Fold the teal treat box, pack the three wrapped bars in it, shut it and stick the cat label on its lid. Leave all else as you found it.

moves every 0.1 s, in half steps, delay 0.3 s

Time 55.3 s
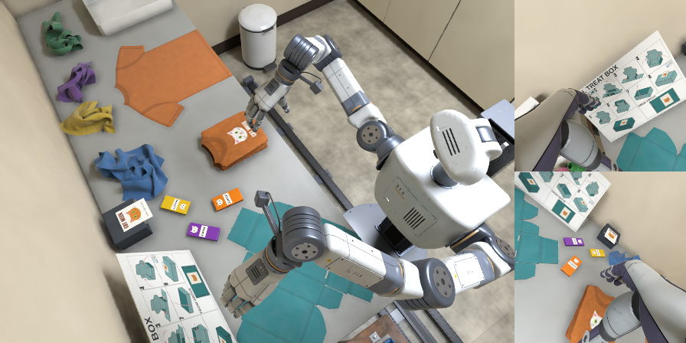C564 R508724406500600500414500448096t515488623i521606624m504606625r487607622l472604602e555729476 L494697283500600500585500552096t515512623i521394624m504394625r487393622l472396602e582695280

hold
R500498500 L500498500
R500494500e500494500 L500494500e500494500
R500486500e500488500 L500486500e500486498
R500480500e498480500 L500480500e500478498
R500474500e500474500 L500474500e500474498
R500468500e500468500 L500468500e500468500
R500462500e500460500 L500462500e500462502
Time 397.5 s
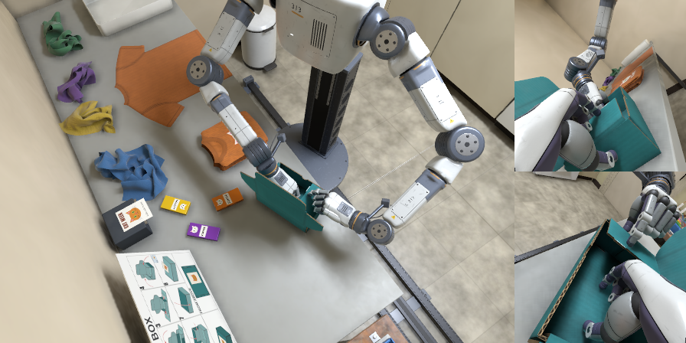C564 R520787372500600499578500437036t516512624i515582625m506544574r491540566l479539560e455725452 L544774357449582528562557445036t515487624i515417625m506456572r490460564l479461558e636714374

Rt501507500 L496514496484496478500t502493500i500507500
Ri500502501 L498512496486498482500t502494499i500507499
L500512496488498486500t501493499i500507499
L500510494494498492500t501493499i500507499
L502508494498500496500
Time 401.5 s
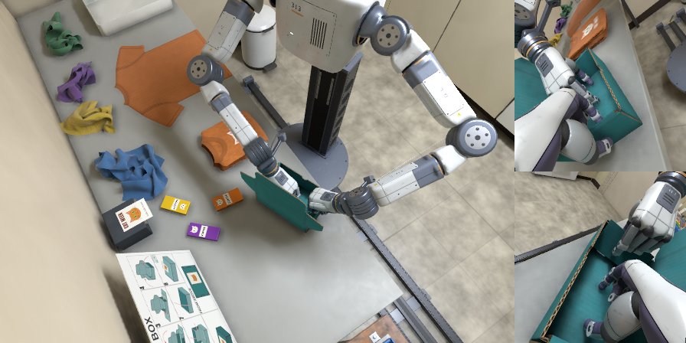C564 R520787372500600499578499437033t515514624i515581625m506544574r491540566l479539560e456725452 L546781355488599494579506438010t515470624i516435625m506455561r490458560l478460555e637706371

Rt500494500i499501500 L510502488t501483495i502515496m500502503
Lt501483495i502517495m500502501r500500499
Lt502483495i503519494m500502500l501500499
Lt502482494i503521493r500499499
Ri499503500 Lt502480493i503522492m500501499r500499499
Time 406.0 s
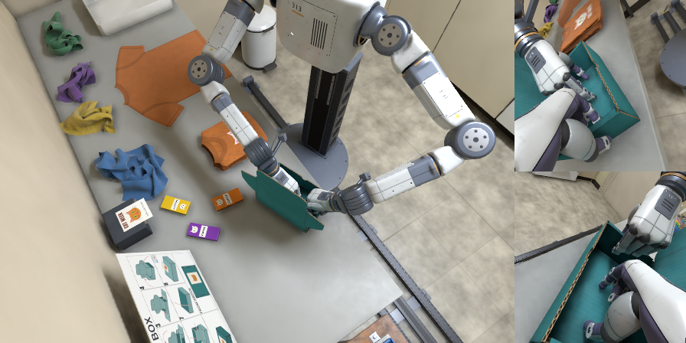C564 R520787372500600499578499437036t515512624i515582626m506544574r491540566l479539560e456725452 L546783355498599486580493440000t516467624i517448622m506455557r490457556l478458551e635706369

L506542498t501484495
Ri500500501
L506540498t501486495i500503499m500499505
L508528496508502500500t500493499i500501500m500500502
Ri499501500 L510512494510502504500t500501500i500499500m500500501
Ri499502500 L512506492510500506500t500503500i500497500
Ri499503500 L510504492508500506500t501504500i500496500
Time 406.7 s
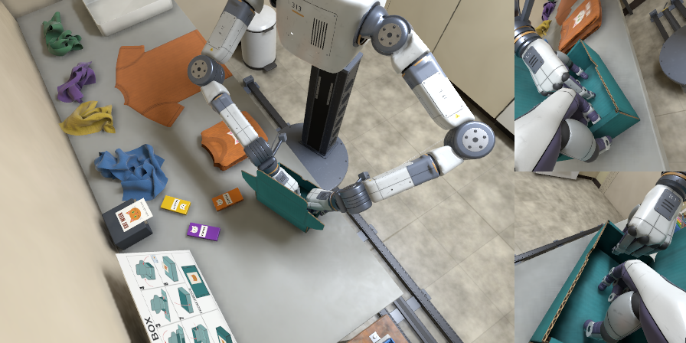C564 R520787372500600499578500437033t515513624i516578625m506544574r491540566l479539560e456725452 L546783355499599485580492440001t515468624i517448622m506455557r490457556l478458551e635706369

L510504492t501515500i499482503m500502504r500502504l500501503
Rt501495500i499503500 L508502494504500504500t500519500i498473503m500502509
Ri499504500 L506472494504500504500t499514500i498479502m500503513r500502507l501502506
L504432496m500501512l500501503
Ri499505500 L512412490508498504500i500497500m500499509r500500504l500500503
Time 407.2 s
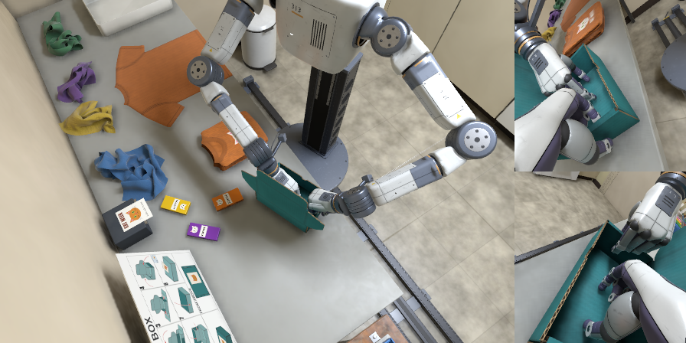C564 R520787372500600499578500437033t516513624i515579625m506544574r491540566l479539560e456725452 L547782355495599490580498439018t516478625i516435624m506455560r490458558l478459553e637705370

Ri499506501 L530420480518494508500m500499504r500500502l500500502
Rt500496501i499507501 L546442471526492512500m500499501r500500502
Rt500496501 L557466465532490516500
Ri499507500 L542484473524492512500r500500501l501500501
Ri499507500 L518496484510496506500
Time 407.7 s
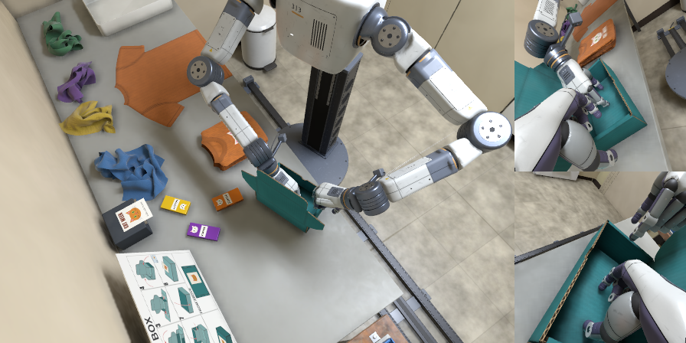C564 R520787372500600499578499437034t516512624i515579625m506544574r491540566l479539560e456725452 L552764352490599499581507442036t515489625i515418625m506457575r490459564l478460558e644696372

hold
Rt500496500i500507500 Ll500501501
hold
hold
Li500499500
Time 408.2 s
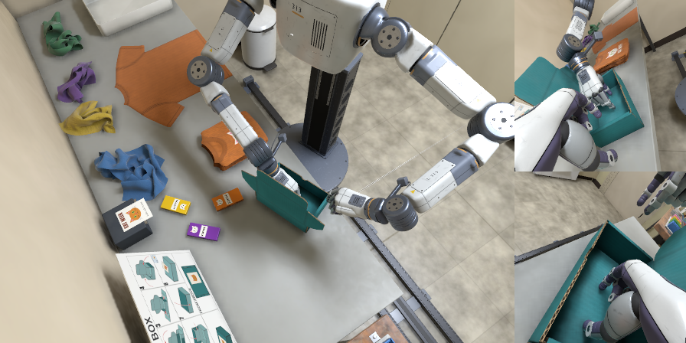C564 R520787372500600500578500437034t516513625i515581626m506544574r491540566l479539560e456725452 L559760349482598511582521447036t515489625i515418625m506456574r490459566l479460559e646694374

Rt499495500 Lt500504500i501495501m500500506r500501502
Ri499507500 Lt500511501i503487502m499492528r499501519l501502508
Lt500519500i505481500m498466546r498483545l500496531
Lt500519498i505484497m498442540r497447551l496468546
Li502491497m499448520r499442534l491438533
Li501495499r500457509l492445511
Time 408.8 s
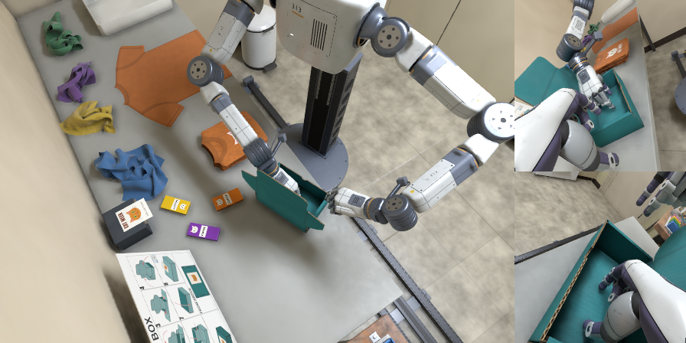C564 R520787372500600499578499437035t516513624i515581625m506544574r491540566l479539560e456725452 L559760349482598511582521447060t515500625i518404627m505447605r489460590l481463573e646694374

Lm500490500r500479499l499471496
Rt499495500i500508500 Lr499489498l501489495
Ll501493496
hold
Lr500499500
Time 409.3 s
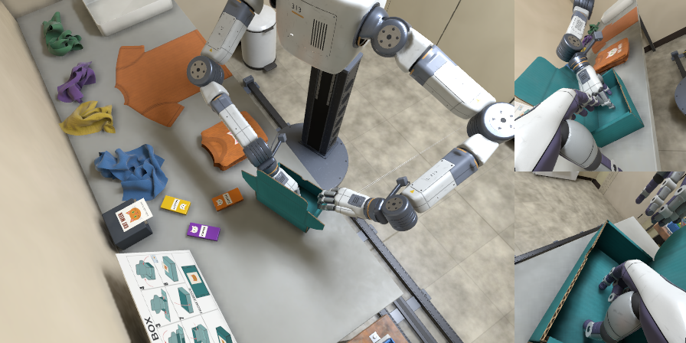C564 R520787372500600499578499437035t516513624i515581625m506544574r491540566l479539560e456725452 L559760349482598511582521447096t515512623i521394624m504394626r488395622l472400605e646694374

Rt498495501
hold
hold
Ri500502500 L511500462508496494500t500496501i500506501m500504499r500505500l500505502
Ri500501500 L519500426516490488500t500488501i500516501m500511499r500512500l500511505
Ri500499500 L513502410518488488500t500485501i500515501m500511500r500512500l500511505
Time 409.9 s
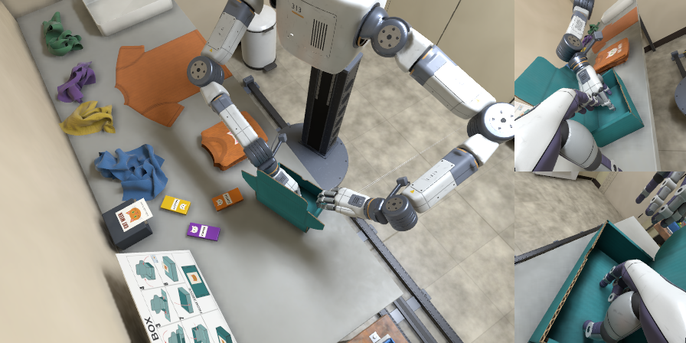C564 R520787372500600500578500437038t516512625i515586625m506544574r491540566l479539560e456725452 L559760349482598511582521447096t515512623i521394624m504394626r487393622l472398604e646694374

Rt499496500i500498500 L501506412518488490500t500487500i500512500m500513500r500512500l500513502e441528463
Ri500497500 L479510418518488496500t500488500i500512500m500512500r500512500l500512500
Ri500497500 L457514423518486500500t500487500i500512500m500512500r500512500l500510499
Ri500496500 L445518431518486502500t500487500i500512500m500512500r500512500l500509500
Rt500498500i501495500 L445518437516488504500t500489500i500511500m500512500r500512500l500506500
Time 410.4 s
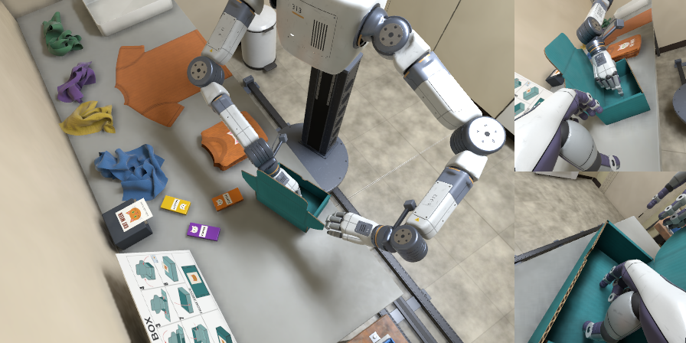C564 R521787372500600500578500437039t515511625i514586625m506544574r491540566l479539560e456725452 L561760328487596525589522460065t515494624i521415625m504412625r487411622l473419610e633701366

L463514459510492502500t500490500i500505500m500511500r500511500l500504500
Rt500499500i501494500 L486506486502496500500t500498500i500504500m500505500r500505500
Ri500493500 L498502496t500497500m500504500r500504500
Ri500492500 Lt501498500i500503500m500501500
Rt500500501 Lt501488497i500507498m500503499
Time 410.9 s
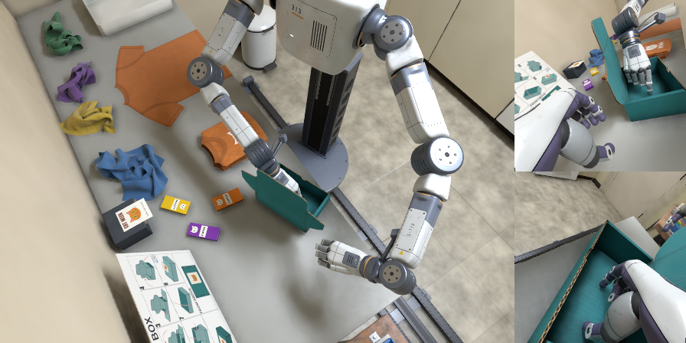C564 R520787372500600500578500437039t516511624i515585625m506544574r491540566l479539560e456725452 L550763317483592535591528471034t515478624i521429625m504429625r487428622l473428609e613708360

Rt501501500i501491500 Lt500496500i500502500m500501500
Lt500502500i500498500
Rt501501500i501492500
Rt501502500
hold
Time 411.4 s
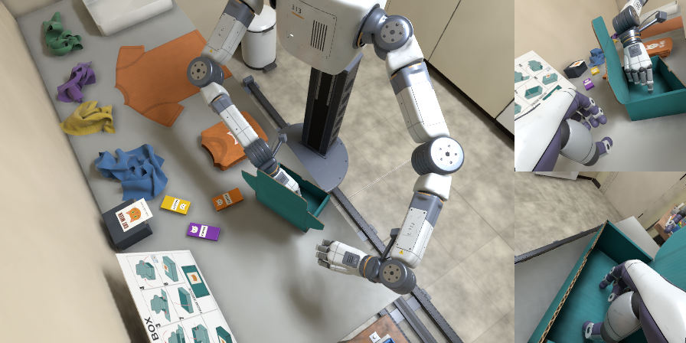C564 R520787372500600499578500437037t516511624i515583625m506544574r491540566l479539560e456725452 L550763317483592534591528471025t515473624i521433625m504431625r487430622l473428609e613708360

Rt501503500i501492500
hold
Rt501503501 L496504500
Rt501504501i500492500 L482510516504494500500
L467516534506490498500
L467518544506488498500
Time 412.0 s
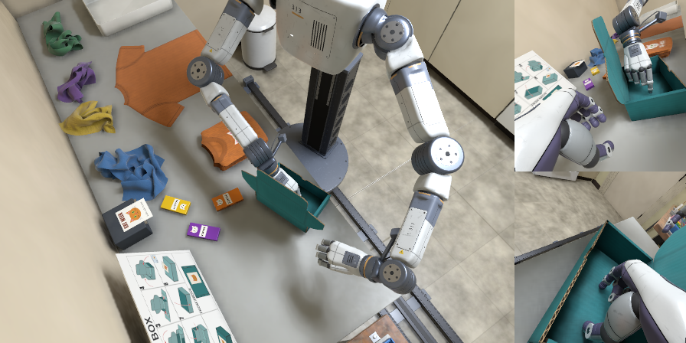C564 R520787372500600499578499437036t516511624i515582625m506544574r491540566l479539560e455725452 L550763317483593534591528471030t515476624i521431625m504431625r487430622l473428609e613708360

Rt501504500i500494500 L477516548504488498500
L501512552498488502500
Rt501505500 L521506554492490504500
L529502556486490508500
Ri501495500 L523502560482488512500
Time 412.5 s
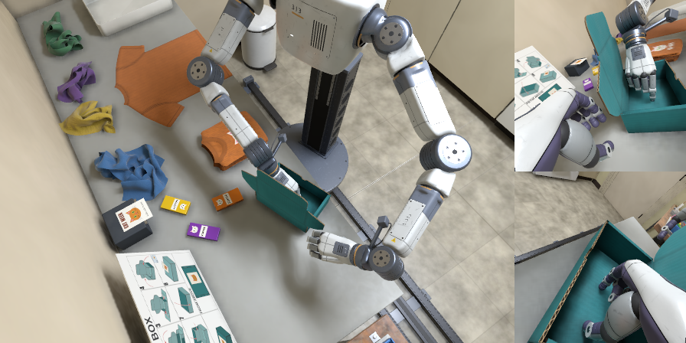C564 R520787372500600499578499437035t516512624i515580625m506544574r491540566l479539560e456725452 L544766327481592535594527480030t515476624i521431625m504431625r487430622l473428609e625708364

L509496564480486518500
L495494564478486520500i502500501
L477492558478486518500
Ri500496500 L461492549478488516500
Rt500506500 L445494539480490514500i500499500
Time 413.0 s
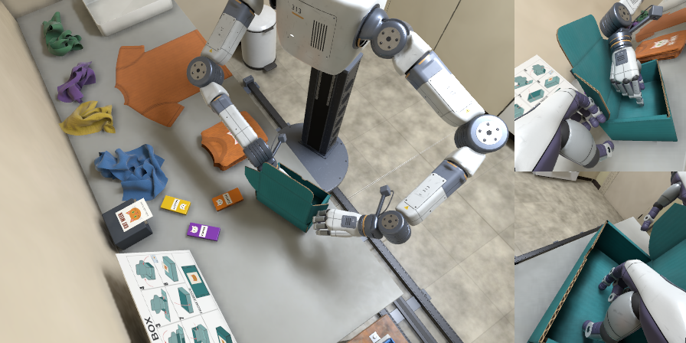C564 R520787372500600499578499437035t516512624i515580626m506544574r491540566l479539560e455725452 L549766343468593517593535487029t515476624i520432625m504431625r487430622l473428609e646698375

L440496523484490510500m500497501
Ri500496500 L438500501490490504500r500499500
L440502481496492502500m500499500
Ri501496500 L448506469r500497500
L463508465
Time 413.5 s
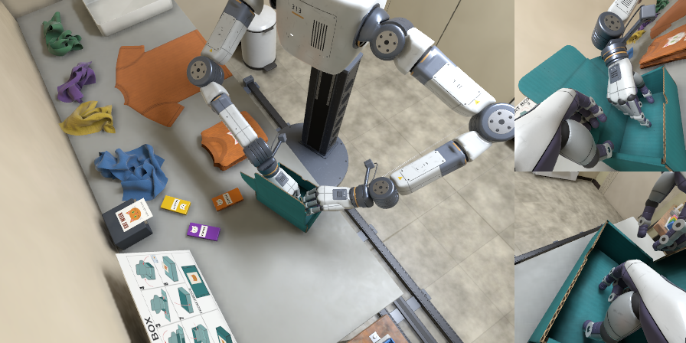C564 R520787372500600499578499437035t516512624i515581626m506544574r491540566l479539560e455725452 L537763353456590496590543490030t515476624i522430626m504431626r487433621l473428609e647698376

L478506476r500499500
Ri501496500 L496504492l498497501
L526498516l498497501
Rt499505501 L551488541t500503501i500497500m500497500r500494501l498494500
L563474549l498495500
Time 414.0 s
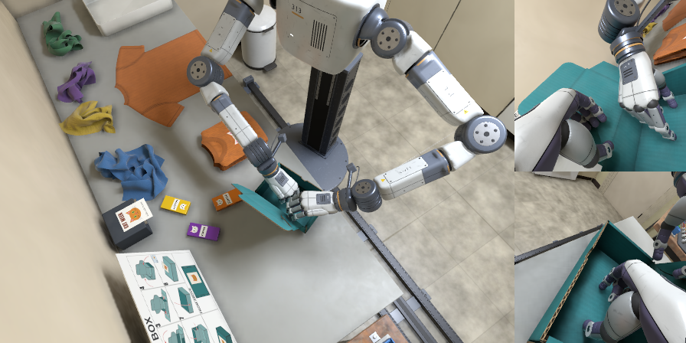C564 R520787372500600499578499437035t516513624i515581625m506544574r491540566l479539560e455725452 L527764348456590494590544492030t515476624i521430626m504430625r488432621l474429609e641703372

L561460543t500502500m500498500r500497500
Rt499504500i501497500 L553446535l500501500
L546440527
L528460514r500501500
Ri502497500
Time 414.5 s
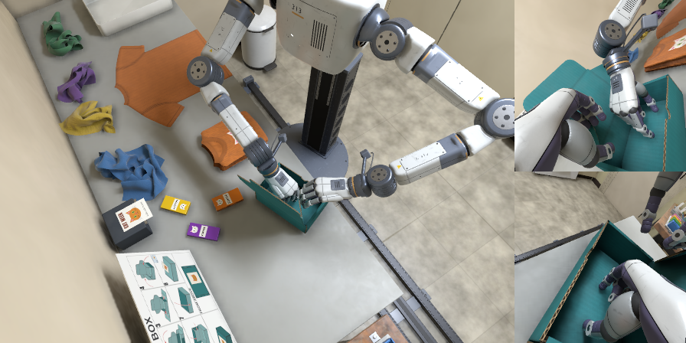C564 R520787372500600500578500437034t516513625i515581625m506544574r491540566l479539560e456725452 L541756358456590494590544492036t515478624i521427626m504428625r488427622l472423609e654686380

hold
Rt499503500
Ri501497500
Rt499503499
R496518504 L504506496502502500500t500507500i500493500m500493500r500493500l500493500
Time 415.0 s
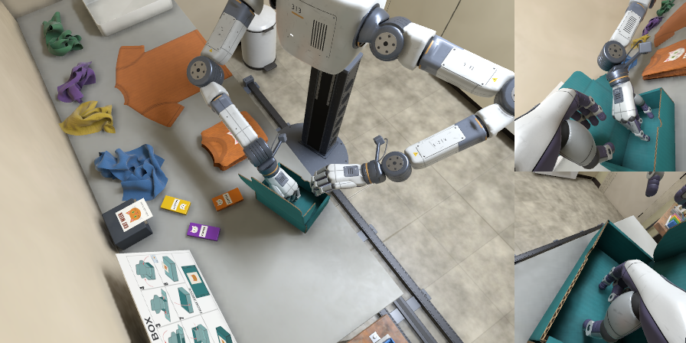C564 R520787372500600500577500437034t516513625i515581625m506544574r491540566l479539560e455725452 L546749361456590494590544492036t515478624i521427626m504428625r488427621l472425609e656678383

R496478504 L522518486506514502500
R498436504t498502500 L540528475508526506500
R498406502t499498500i499500500 L546532473510532508500
R490410510498500500500t500492500i499508500e466454499 L544534477512534506500
R470436530496500502500t500491500i499509500 L528538478510534506500
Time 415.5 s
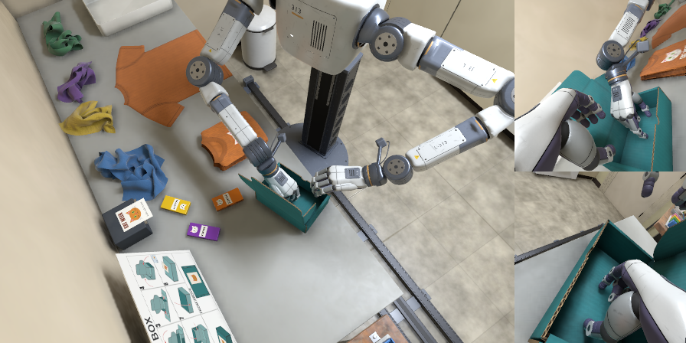C564 R519784372500600500578500437031t516515624i516579625m506544574r491540566l479539560e453723452 L549752360455589500588545487048t515484624i522421626m504421625r488421621l472419609e656679382

R445464547496498504500 L512540478508534506500
R431482559494498506500 L498544480506534506500
R431490561494498506500 L490546480504532504500
R433494563494498506500 L488546482504532506500
R431496563494498506500 L488540484504530506500
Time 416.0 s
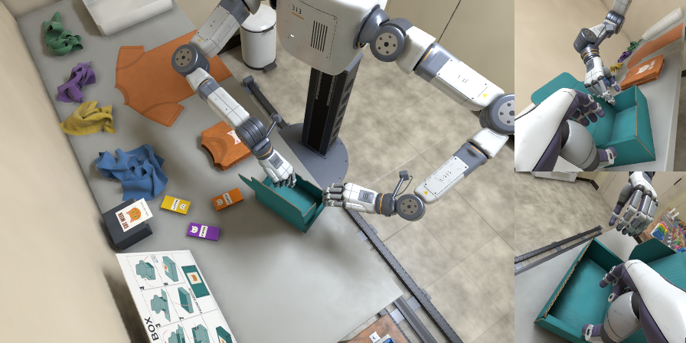C564 R511766379498600497578500437044t515507624i515587625m506544574r491540566l479539560e440715461 L557761354452585522577553465050t515485624i522421626m504421625r488421621l472418609e649696377

R431496561494498504500 L492524490502518502500
R437494555494498504500 L496508496500508500500
R463496533e479484542
R490500512500500502500 L502500502
hold
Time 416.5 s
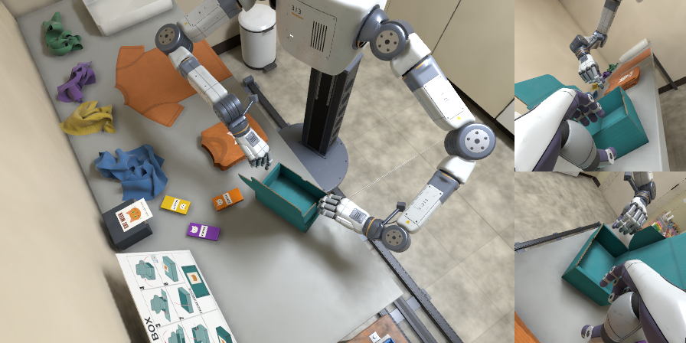C564 R492764396493599490579499439045t515506624i515587625m506544574r491540566l479539560e428712482 L554771351455582535565557450050t515485624i522421626m504421625r488421621l472418609e637710372

hold
hold
hold
L500498504
R500500500 L500496504
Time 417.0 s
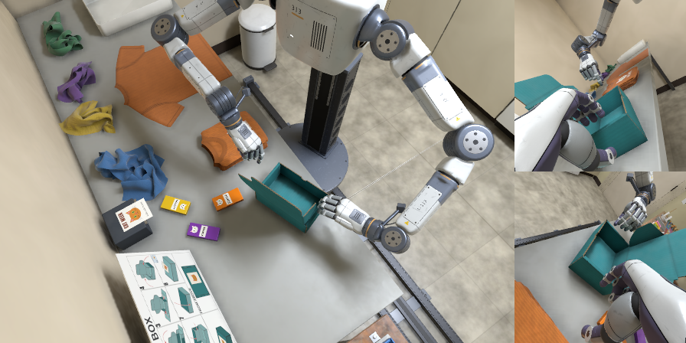C564 R489764398491599489579500439045t515506624i515587625m506544574r491540566l479539560e427711484 L555771351455582535565557450050t515485624i522421626m504421625r488421621l472418609e637710372

hold
hold
hold
Ri500501500m500500501
Rt500495501i502506501m499501513r499500503l500499501
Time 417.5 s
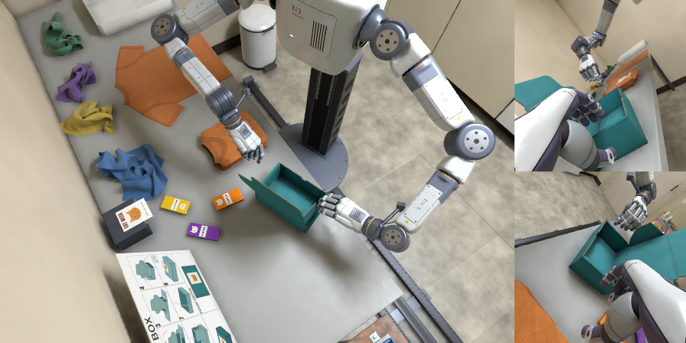C564 R489764399491599489579500439045t515506624i515587625m506544574r491540566l479539560e427711484 L554770351455582535565557450050t515485624i522421626m504421625r488421621l472418609e638710373

Rt500489501i504511501m498515536r499503528l501497516
Rt500485499i505512500m498547546r497530552l499512540
Rt500488498i504511498m499558534r496556549l493546545
Rm500545512r498562524l492566523
Rm500521501r501533504l495546503
Rr501515498l499522493
Rt500501500i500499500m500499500r500504499l500505498
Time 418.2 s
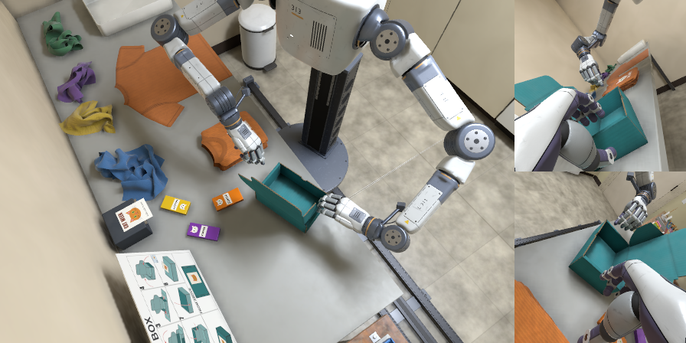C564 R489764399491599489579500439094t515489623i520603625m504594626r487580623l475567609e427711484 L554770351455582535565557450050t515485624i522421626m504421625r488421621l472418609e638710373

R494500502506504494500t500511501i500488501m500489500r500490499l500493503
R482500504518508486500t500516501i500488501m500489500r500489500l500493503
R456500507518514484500i500490500m500489500r500489500l500495502
R426500511510522490500t500505500i500498499m500496500l500499501
R424500487504528496500t500501500i500497500m500496500
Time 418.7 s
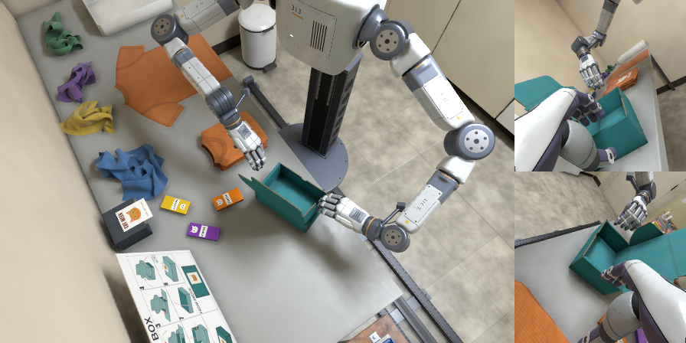C564 R488764399494600493578500437087t515495624i521596626m504598626r487597622l472595607e426711484 L555770351455582535565557450050t515485624i522421626m504421625r488421621l472418609e638710373

R447500443500530500500
R469500410500532502500t500501500
R484500396500530500500e523498426
R490500392500528500500
R490500396500528502500
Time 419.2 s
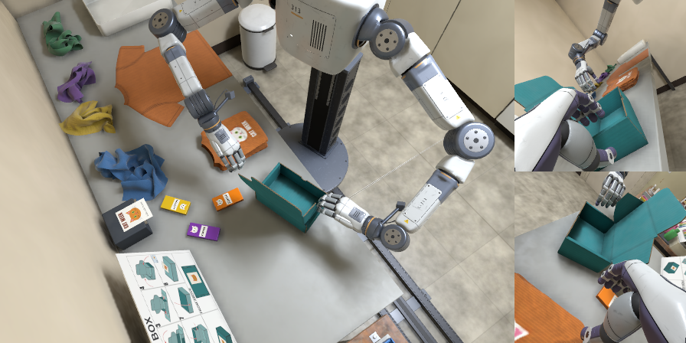C564 R473764393500600500561500421071t515504624i521589626m504590626r487590622l472592608e426710484 L554770352455582535565557449050t515485624i522421626m504421625r488421621l472418609e638710373

R493520424498522502500
R497552464
R500558494
R502530502
hold
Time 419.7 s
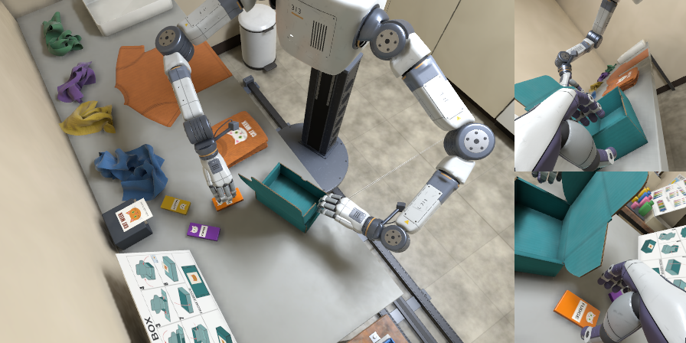C564 R470767369500600500542500409070t515504624i521589626m504590626r487590622l472592608e434712467 L555770351455582535565557450050t515485624i522421626m504421625r488421621l472418609e638710373

hold
hold
hold
R498540500
R498576500
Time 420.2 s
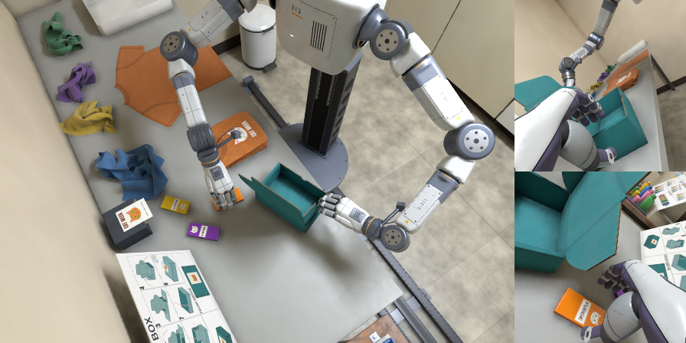C564 R471773369500600500542500409070t515504624i521589626m504590626r487590622l472592608e435714468 L554770351455582535565557450050t515485624i522421626m504421625r488421621l472418609e638710373

R502576502
R502550500e512516496
R500526500
hold
hold
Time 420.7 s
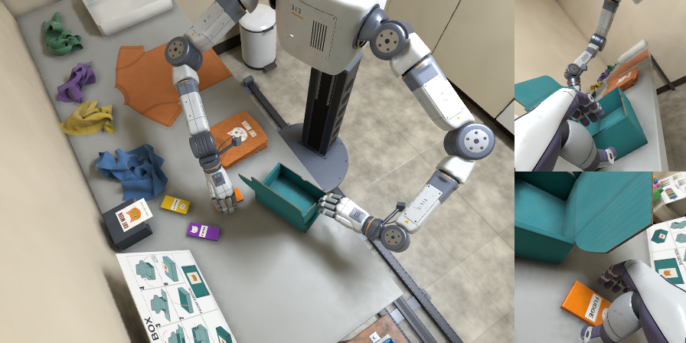C564 R471786369500600500542500409070t515504624i521589626m504590626r487590622l472592608e439720467 L554770351455582535565557450050t515485624i522421626m504421625r488421621l472418609e638710373

Rt500506500i500496500m500494500r500495500l500493501
Rt500512500i500490500m500488500r500489500l500485501
R500500500t500512500i500490500m500488500r500489500l500487500
Rt500511500i500489500m500488500r500488500l500491500
Rt500508500i500494500m500495500r500495500l500496500
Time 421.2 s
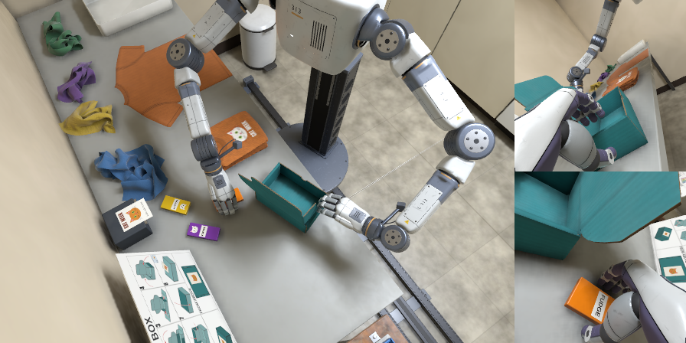C564 R470788369500600500542500409059t515510624i521584626m504584626r487585622l472583609e439720467 L554770351455582535565557450050t515485624i522421626m504421625r488421621l472418609e638710373

Rt500499500i500499500m500499500r500494500l500497500
Rt500505499i500498499m500499499r500499499
Rt500511498i500495499m500498499r500498499
Rt500516498i500493499m500497499
Rt500514498r500499500
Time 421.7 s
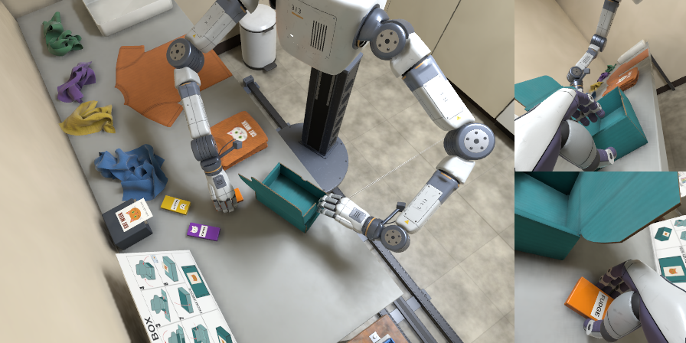C564 R470788369500600500542500409047t515514625i521577626m504576626r487575622l472574609e439720467 L554770351455582535565557450050t515485624i522421626m504421625r488421621l472418609e638710373

Rt500515498i500491499m500494499l500498500
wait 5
R500498500
R500480500
R500458500
R500436500
R500420500
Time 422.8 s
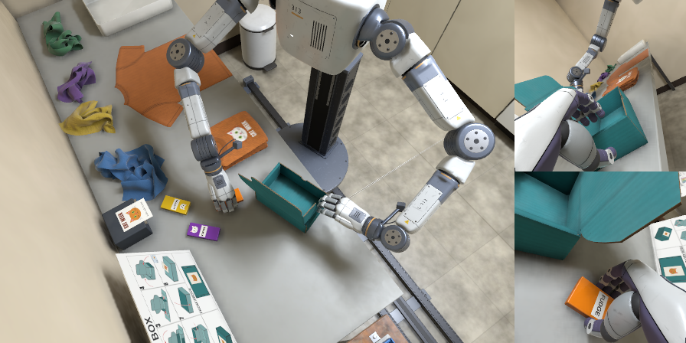C564 R470788369500600500542500409044t515516624i521576626m504576626r487576622l472572609e439720467 L554770351455582535565557450050t515485624i522421626m504421625r488421621l472418609e638710373

R500412500
R500420500
R500450500
hold
hold
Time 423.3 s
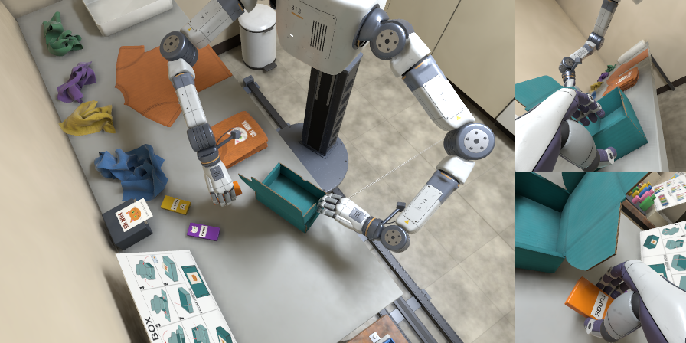C564 R470768369500600499542500409044t515516624i521576626m504576626r487576622l472572609e434711468 L554770351455582535565557450050t515485624i522421626m504421625r488421621l472418609e638710373

hold
R505500542500488500500t499515498r501498500e482494530
R511500586500476500500e465494563
R510498608500470500500e463496579
R512500608502470498500e471498580
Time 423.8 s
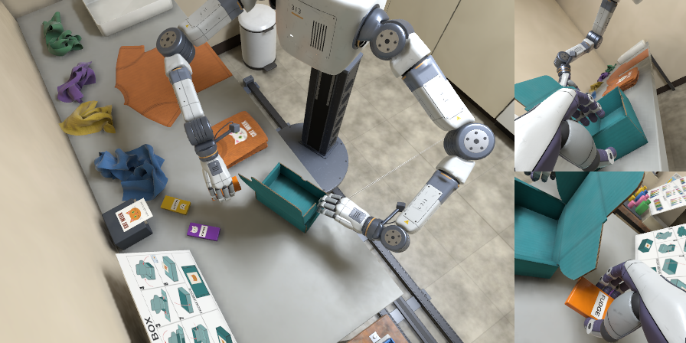C564 R471764370500600500543500410044t515516624i521576626m504576626r487576622l472572609e432710470 L554770351455582535565557450050t515485624i522421626m504421625r488421621l472418609e638710373

R520500602502468498500e477496572
R535500587500468500500e485496552
R561502545500470500500
R584500497502474500500
R593500461502480500500
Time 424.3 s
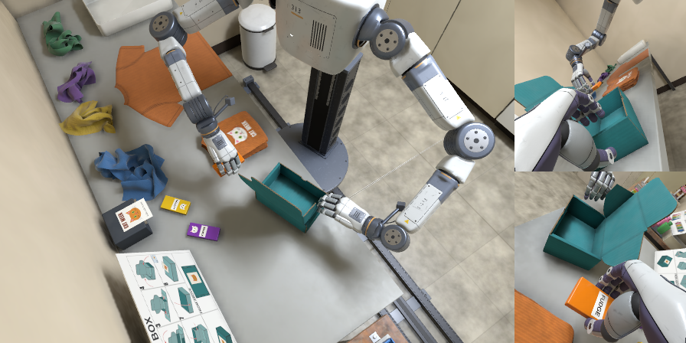C564 R475764397500600500566500424044t515516624i521576626m504576626r488576622l472572609e424709489 L554770351455582535565557450050t515485624i522421626m504421625r488421621l472418609e638710373

R589500443502488500500
R585500439
R583498435500498500500e547506415
R581498433e553502417
R581500433498498500500e559502421
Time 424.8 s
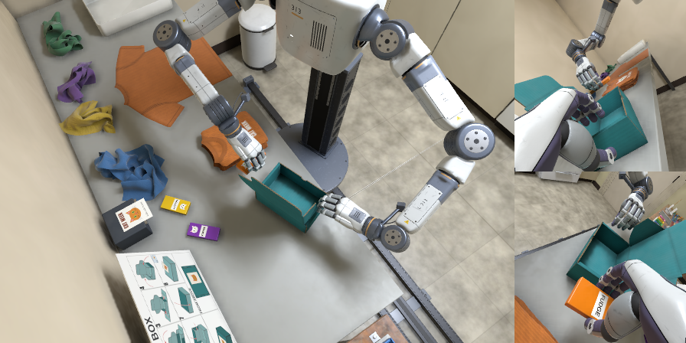C564 R496764392500600501578501438044t515516625i521576626m504576626r488576622l472572609e433713471 L554770351455582535565557450050t515485624i522421626m504421625r488421621l472418609e638710373

R581504433e565504425
R575510437
R551538459
R524568482
R506584496t501515497r500498499
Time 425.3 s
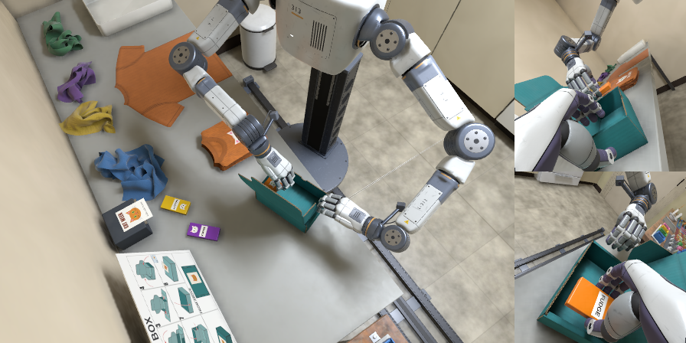C564 R518765374500600501579500439044t515516625i521576626m504576626r488576622l472572609e450714449 L554770351455582535565557450050t515485624i522421626m504421625r488421621l472418609e638710373

R498584500
R498564500
R500540500t500512498i500494499m500496499r500499500
R500518500t500504500i500498500m500499500
R500506502t500499500i500501500m500501500r500501500l500501500
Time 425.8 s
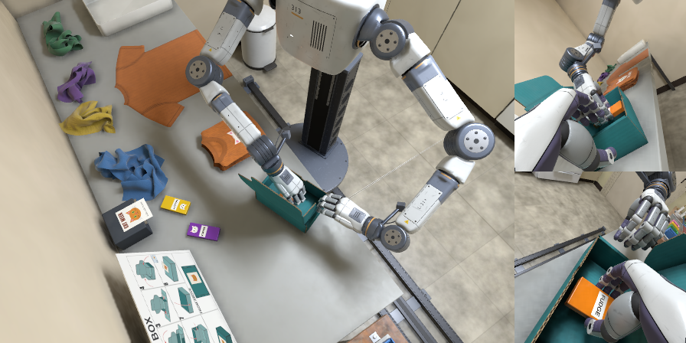C564 R523783370500600501579500439044t515516624i521576626m504576626r488576621l472572609e457723449 L554770351455582535565557450050t515485624i522421626m504421625r488421621l472418609e638710373

Rt500497500i500503500m500503500r500503500l500504500
Rt500496500i500505500m500505500r500506500l500506500
Rt500492500i500509500m500509500r500509500l500515500
Rt500494500i500507500m500507500l500512500
Rt500497500
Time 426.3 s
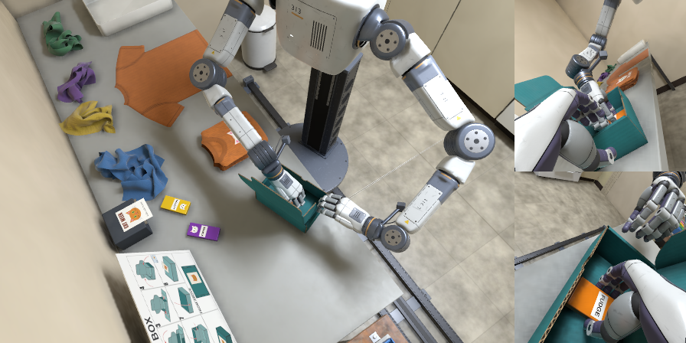C564 R524787370500600500579500439050t515513624i521578626m504578626r488578622l472574609e458724449 L554770351455582535565557450050t515485624i522421626m504421625r488421621l472418609e638710373

hold
R500500500500498500500t500501500l500501500
hold
R500500500500500500500i500499500
hold
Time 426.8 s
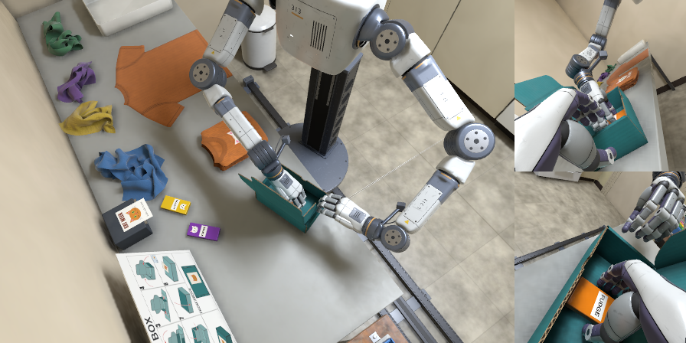C564 R523787370500600500579500439063t515508624i521586626m504586626r488586622l472588609e458724449 L554770351455582535565557450050t515485624i522421626m504421625r488421621l472418609e638710373

hold
R500456500e484474494
R500412500e472454490
R500392498e472448488
R496402506t500499500i500501500r500501500l501501500e472452494
R466436529498502502500
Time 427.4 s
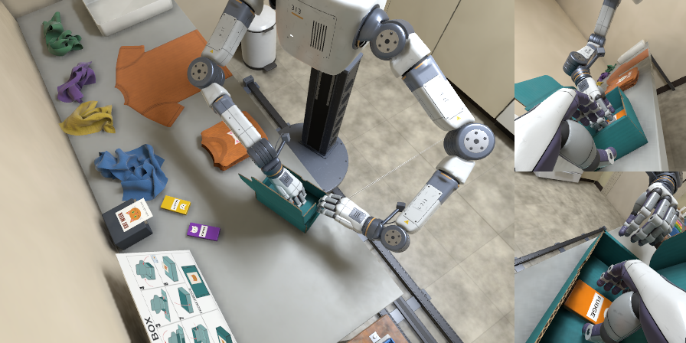C564 R523778370500600500579500439062t515508624i521585626m504586626r488586622l472588609e455719448 L554770351455582535565557450050t515485624i522421626m504421625r488421621l472418609e638710373

R433478557494504504500
R415500571492504506500
R413502575494504506500
R415502573494504506500
R417502569494504506500
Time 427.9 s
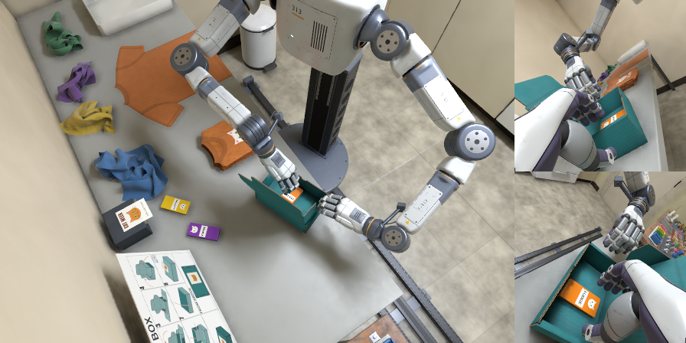C564 R511764379497600496578500437063t515508624i521586626m504586626r488587622l473589609e441713458 L554770351455582535565557450050t515485624i522421626m504421625r488421621l472418609e638710373

R413502561494508506500e451482591
R407502549496514506500
R402500527498524502500
R398500502500534500500 L500500500
R406500475500538502500
